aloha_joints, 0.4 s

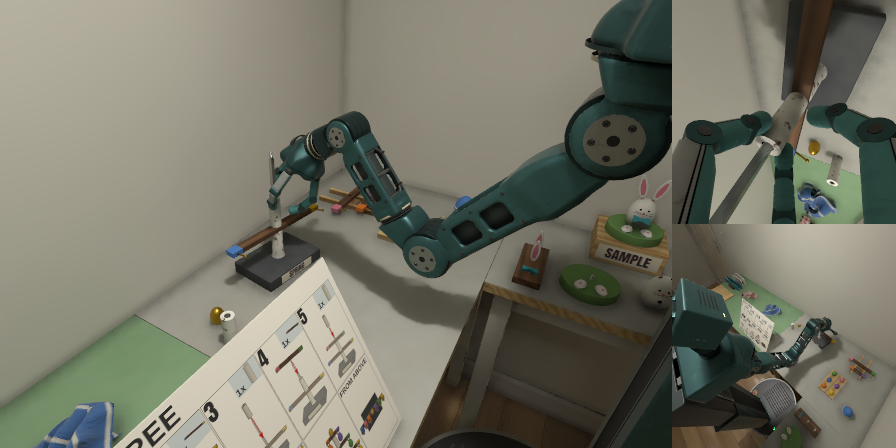R joints -3 32 108 -4 -80 -148, 639 66 174, 39 30 -87, -89 39 -26, 34, tips 0 -22 153, 28 16 152, -19 11 153. Torso joints 576. Base. Camera 32 612 617, 54 -66 -53, -77 -64 1
[-0.057, 0.561, 1.877, -0.066, -1.395, -2.587, 0.23, 0.000, -0.022, 0.153, 0.028, 0.016, 0.152, -0.019, 0.011, 0.153, 0.576, 0.000, 0.000, 0.000]

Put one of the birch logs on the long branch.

[-0.058, 0.556, 1.876, -0.066, -1.388, -2.586, 0.26, 0.000, -0.024, 0.152, 0.030, 0.017, 0.152, -0.022, 0.012, 0.153, 0.576, 0.000, 0.000, 0.000]
